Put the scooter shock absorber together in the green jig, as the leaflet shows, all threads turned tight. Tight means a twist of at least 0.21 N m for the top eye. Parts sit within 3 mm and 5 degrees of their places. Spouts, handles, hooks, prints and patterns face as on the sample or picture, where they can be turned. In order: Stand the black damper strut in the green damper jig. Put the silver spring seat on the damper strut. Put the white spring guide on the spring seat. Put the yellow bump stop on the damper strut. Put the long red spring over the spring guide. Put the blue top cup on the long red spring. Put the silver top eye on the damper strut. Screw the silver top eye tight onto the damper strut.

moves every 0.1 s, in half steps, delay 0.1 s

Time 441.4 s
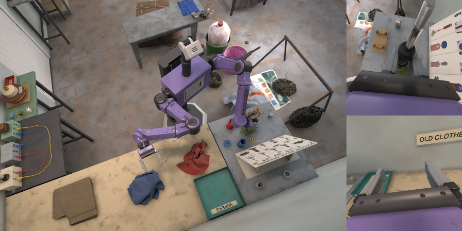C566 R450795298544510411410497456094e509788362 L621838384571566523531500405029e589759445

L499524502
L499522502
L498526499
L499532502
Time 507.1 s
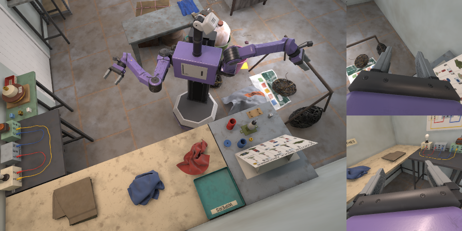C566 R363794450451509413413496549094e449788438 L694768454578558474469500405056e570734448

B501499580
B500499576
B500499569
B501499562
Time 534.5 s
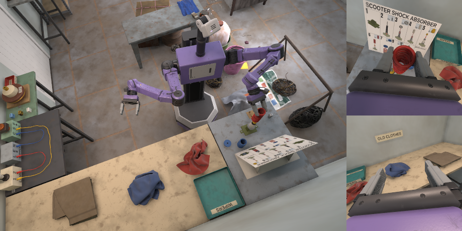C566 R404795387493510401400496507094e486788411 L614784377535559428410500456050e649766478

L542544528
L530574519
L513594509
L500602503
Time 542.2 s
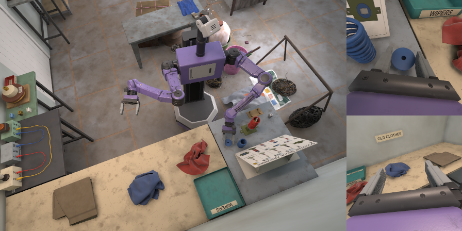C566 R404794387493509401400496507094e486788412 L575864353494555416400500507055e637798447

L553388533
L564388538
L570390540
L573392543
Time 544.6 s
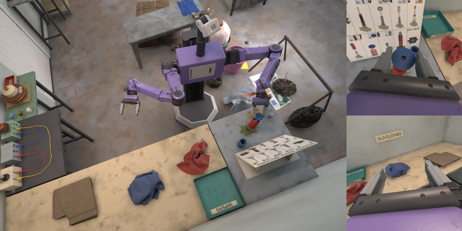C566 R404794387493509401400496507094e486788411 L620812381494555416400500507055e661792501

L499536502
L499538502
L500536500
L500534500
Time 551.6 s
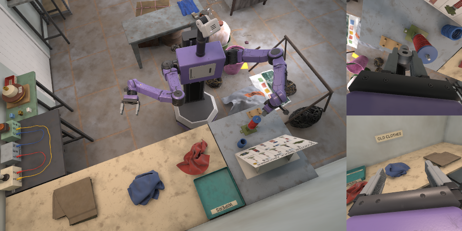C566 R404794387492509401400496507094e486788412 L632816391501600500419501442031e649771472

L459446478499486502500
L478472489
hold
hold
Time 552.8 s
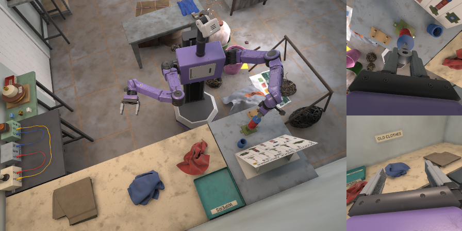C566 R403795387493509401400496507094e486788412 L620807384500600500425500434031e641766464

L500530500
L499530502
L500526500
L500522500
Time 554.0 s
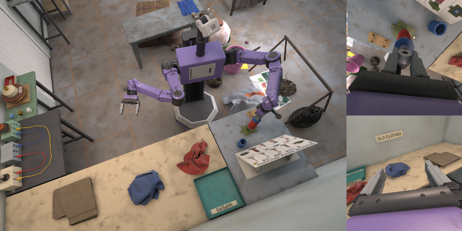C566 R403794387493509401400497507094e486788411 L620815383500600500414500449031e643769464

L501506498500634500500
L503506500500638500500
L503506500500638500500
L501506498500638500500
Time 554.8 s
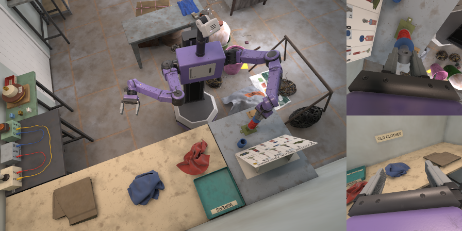C566 R403794387493509401400497507094e486788412 L620815383500600500453500588031e641767464

L501506498498638499500
L503506500500630500500
L501506498500592500500
hold
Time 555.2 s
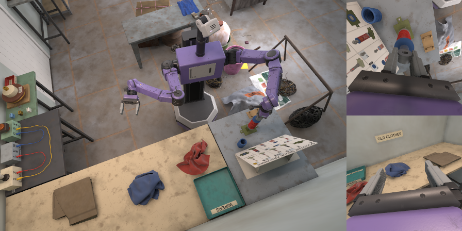C566 R403794387493509401400497507094e486788411 L620815383500600500533500594031e641766464

hold
hold
hold
L501506498500502500515
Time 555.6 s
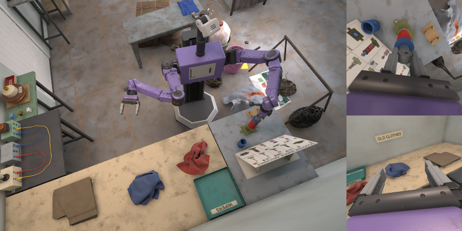C566 R404794387493509401400496507094e486788411 L620815383500600500551500586031e641766464

hold
hold
hold
L500498503500474500500e506508502
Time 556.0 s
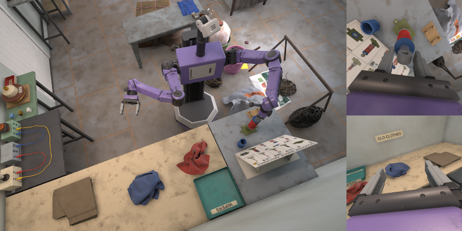C566 R404794387493510401400496507094e486788412 L620816383500600500552500585046e641766464

L500498503500430500500
L500500500500390500500
L501500498500370500500
L500500500500364500500
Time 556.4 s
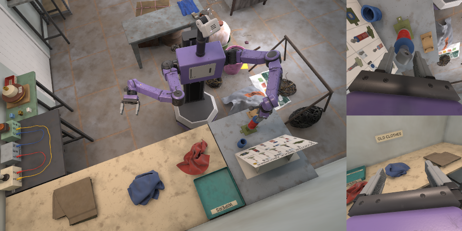C566 R404794387493509401400496507094e486788412 L620816383500600500511500599046e642767464

L500500500498362499500
L499500502498362499500
L500500500500362500500
L500500500499364502500
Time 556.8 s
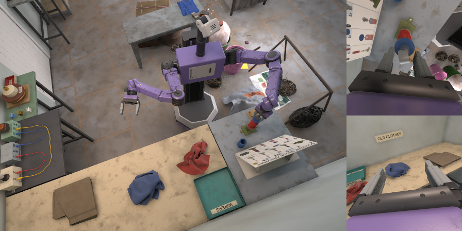C566 R404794387493509401400496507094e486788412 L620816383501600500434501575046e642768464

L500500500499364502500
L500500500500364500500
L500500500500362500500
L500500500500362500500
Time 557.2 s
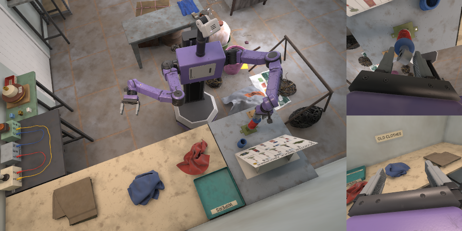C566 R404794387493509401400496507094e486788411 L620816383500600500400500501046e643769464

L500500500500362500500
L500500500500364500500
L500500500500364500500
L500500500500364500500
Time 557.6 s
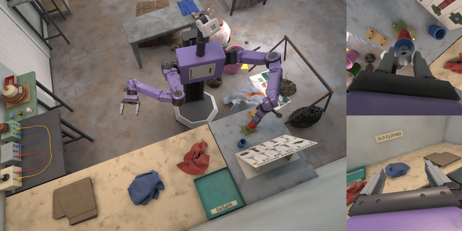C566 R404794387493509401400496507094e486788411 L620816383500600500433500426046e643770464

L499500502500362500500
L499498502500362500500e505514496
L500498500500362500500
L500500500499364502500
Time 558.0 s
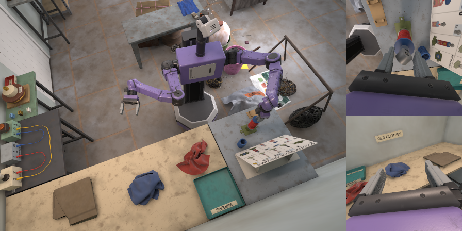C566 R404794387493509401400496507094e486788411 L620816383500600500510500401046e643771463

L500502500499364502500
L500502500500382500500
L500500500500414500500
L500498500500452500500
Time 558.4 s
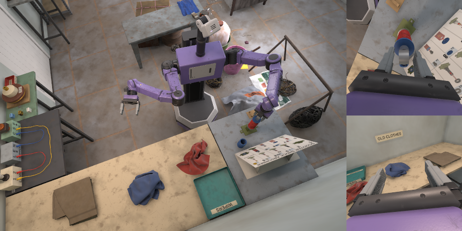C566 R404794387493509401400496507094e486788411 L620816383500600500577500436046e644774463

hold
hold
hold
L500500500500500500460
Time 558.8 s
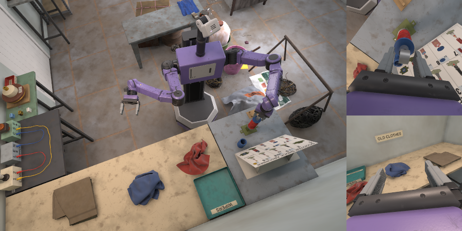C566 R404794387493509401400496507094e486788411 L620816383500600499585500448046e644774463

L500500500500500500460
L500500500500500500466
hold
L500500500500506500500
L500500500500518500500
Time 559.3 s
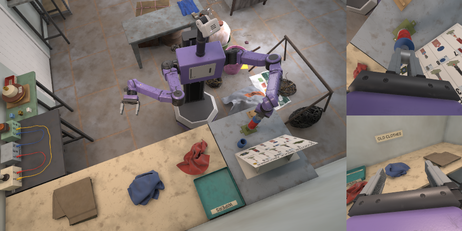C566 R404794387493509401400496507094e486788411 L620816383500600499585500448020e644774463

L500500500500546500500
L500500500500586500500
L500500500500616500500
L500500500500632500500
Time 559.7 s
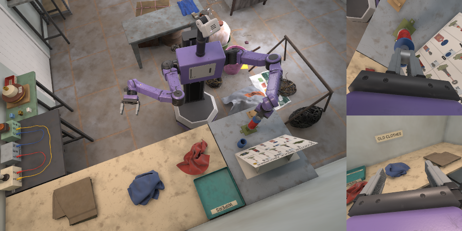C566 R404794387493509401400496507094e486788411 L620816383500600500570500429020e644773463

L500500500500636500500
L500500500500638500500
L502500501500638497500
L502500501498638499500
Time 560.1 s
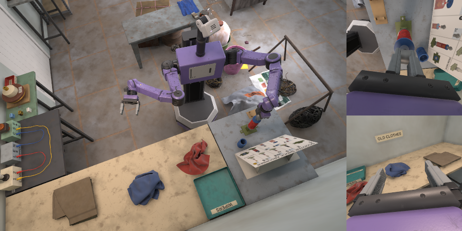C566 R404794387493509401400496507094e486788411 L620816383500600500496500400020e644772463

L500500500498636499500
L500500500500636497500
L500500500500636497500
L500500500498638499500
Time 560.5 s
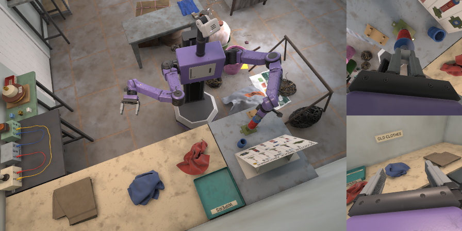C566 R404794387493509401400496507094e486788412 L620816383500600500423500436020e643770464

L501500498498638499500
L501500498498638499500
L501500498498638499500
L501500498498638499500
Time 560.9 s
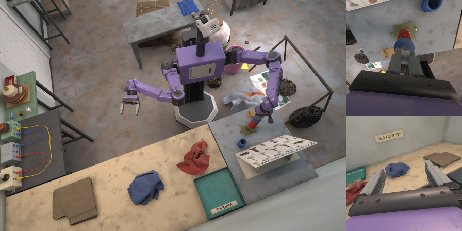C566 R404794387493509401400496507094e486788411 L620816383500600500401500514020e642768464

L500500500498636499500
L500500500498636499500
L500500500498636499500
L501500498500638500500
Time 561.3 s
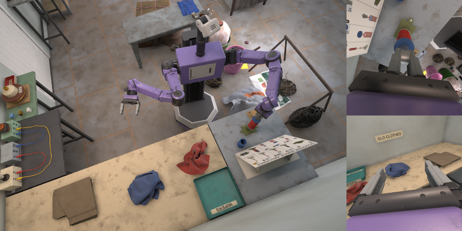C566 R404794387493509401400496507094e486788411 L620816383500600500444500583020e642767464

L501500498500638500500
L501500498500638500500
L500500500500612500500
L500500500500568500500
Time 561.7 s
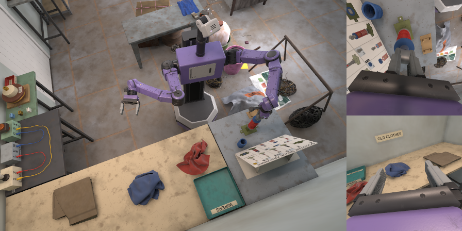C566 R404794387493509401400496507094e486788411 L620816383500600500525500597020e641766464

hold
hold
hold
L500500500499500502526
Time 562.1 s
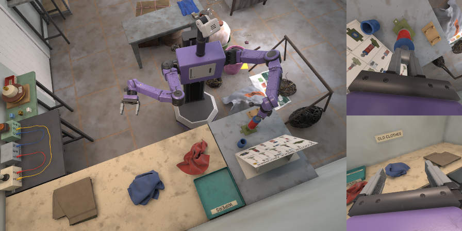C566 R404794387493509401400496507094e486788411 L620816383500600500552500585020e641766464

hold
hold
hold
L500500500500492500500
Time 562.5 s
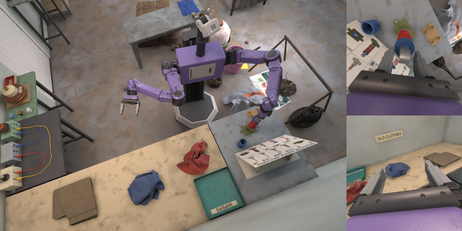C566 R404794387493509401400496507094e486788411 L620816383500600500552501585046e641766464

L500500500500454500500
L500500500500408500500
L502500501500376500500e506510499
L500500500500364500500
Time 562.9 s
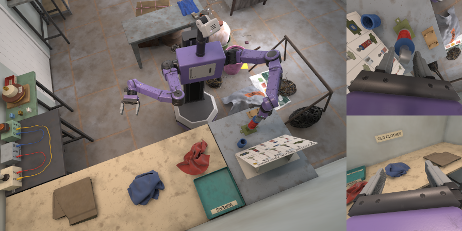C566 R404794387493509401400496507094e486788411 L620816383500600500531501595046e641766464

L500500500500364500500
L500500500500362500500
L500500500500364500500
L499500502500362500500
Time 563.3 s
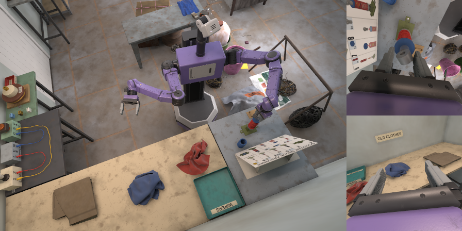C566 R404794387493509401400496507094e486788411 L620816383500600500451500587046e642768464

L499500502500364500500
L500500500500362500500
L500500500500364500500
L500500500500362500500
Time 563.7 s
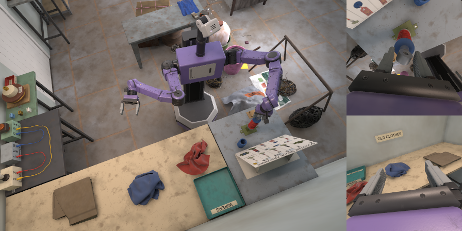C566 R404794387493509401400496507094e486788412 L620816383500600500402500522046e642769464

L502500501499364502500
L502500501499362502500
L500500500500364500500
L500500500500364500500
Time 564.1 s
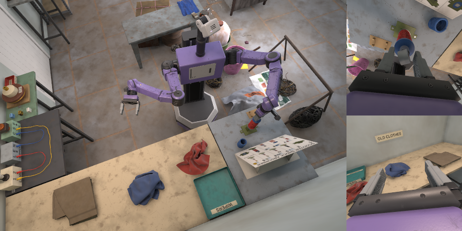C566 R404794387493509401400496507094e486788411 L620816383500600499419499442046e643770464

L498500499500364500500
L499500502500362500500e505514496
L499498502500362500500
L502500501500362500500
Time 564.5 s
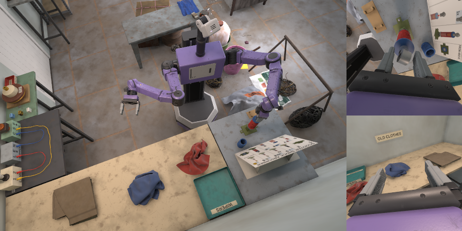C566 R404794387493509401400496507094e486788411 L620816383500600499489499401046e644771464

L500500500500364500500
L500500500499370502500
L500500500499398502500
L500500500502432501500
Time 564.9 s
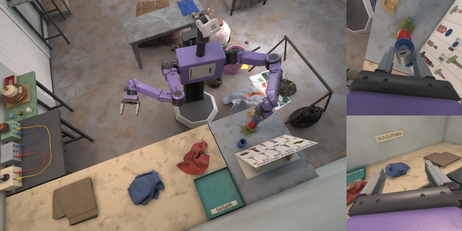C566 R404794387493509401400496507094e486788412 L620816383500600499566499425046e644773463

L500500500502468501500
hold
L500500500
L500500500500500500460
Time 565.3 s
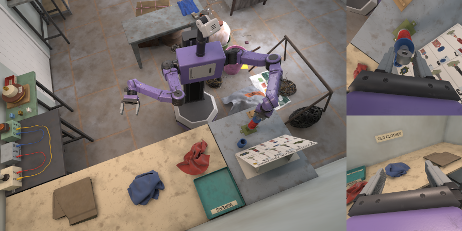C566 R404794387493509401400496507094e486788412 L620816383500600500585500448046e644774463

L500500500500500500460
L500500500500500500460
L500500500500500500490
L500500500500502500490
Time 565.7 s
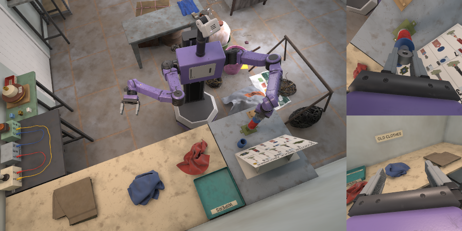C566 R404794387493509401400496507094e486788412 L620816383500600500586500448031e644774463

L500500500500512500490
L500500500500530500500
L500500500500566500500
L500500500500602500500
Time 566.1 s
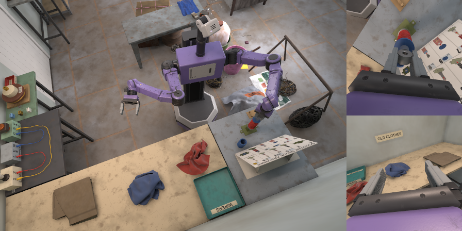C566 R404794387493509401400496507094e486788412 L620816383500600500579500439031e644774463

L500500500500626500500
L502500501498636499500
L500500500498636499500
L500500500498638499500
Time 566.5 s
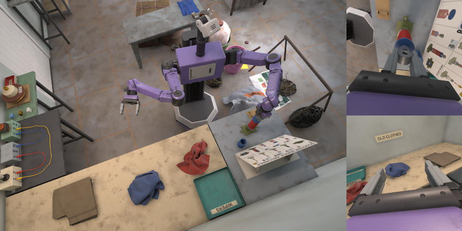C566 R404794387493509401400496507094e486788412 L620816383500600500517500401031e644772463

L500500500500636500500
L500500500500638500500
L500500500498638499500
L500500500498638499500
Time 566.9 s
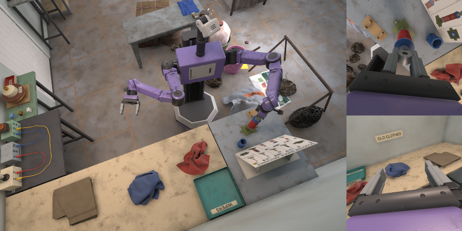C566 R404794387493509401400496507094e486788412 L620816383500600500438500421031e643770463

L500500500498636499500
L501500498500636500500
L501500498500638500500
L501500498500638500500
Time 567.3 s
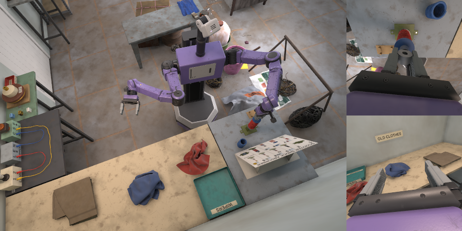C566 R404794387493509401400496507094e486788412 L620816383500600500400500493031e643769464

L500500500498638499500
L500500500498636499500
L500500500498636499500
L500500500500636500500
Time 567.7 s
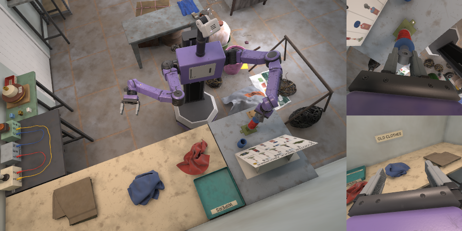C566 R404794387493509401400496507094e486788412 L620816383500600500428500570031e642768464

L500500500500638500500
L500500500500638500500
L500500500500638500500
L500500500500630500500
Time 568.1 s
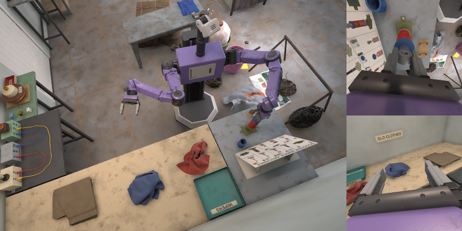C566 R404794387493509401400496507094e486788412 L620816383500600500504500600031e641767464

L500500500500590500500
L500500500500546500500
hold
hold
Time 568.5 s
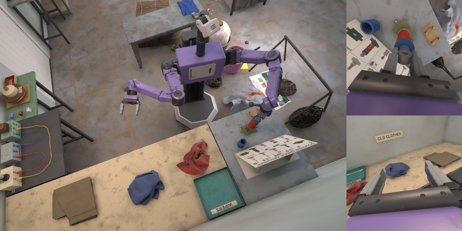C566 R404794387493509401400496507094e486788412 L620816383500600500552500586031e641766464

hold
L500500500500500500515
hold
hold
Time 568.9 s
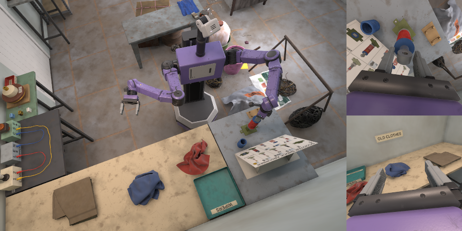C566 R404794387493509401400496507094e486788412 L620816383500600500552500585046e641766464

hold
L500500500500474500500
L500500500500430500500
L500500500499390502500
L502500501499368502500e508512499
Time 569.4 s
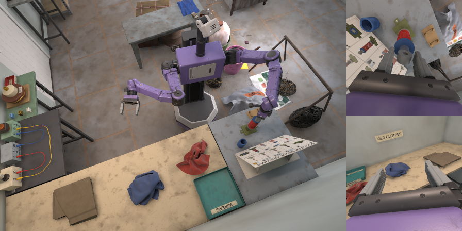C566 R404794387493509401400496507094e486788412 L620816383500600500539500592046e641766464

L502500501500364500500
L500500500500362500500
L500500500500364500500
L500498500500364500500
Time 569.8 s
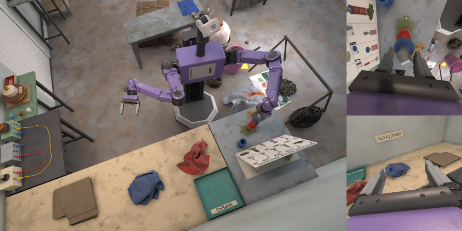C566 R404794387493509401400496507094e486788411 L620817383500600500460500592046e642768464

L500500500500364500500
L500500500500362500500
L500500500500362500500
L500500500500362500500
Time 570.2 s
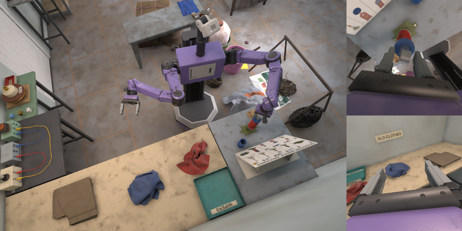C566 R404794387493509401400496507094e486788411 L620816383500600500405500532046e642769464

L500500500500364500500
L500500500500364500500
L499500502500364500500
L500500500500362500500
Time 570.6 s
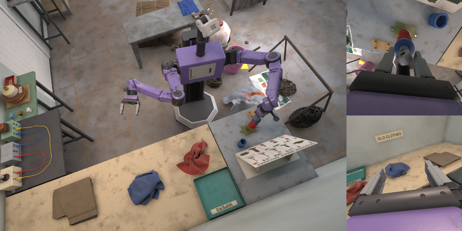C566 R404794387493509401400496507094e486788411 L620816383500600500413500451046e643770464

L500500500500362500500
L500500500500362500500
L499500502500364500500
L499500502500364500500e505514496
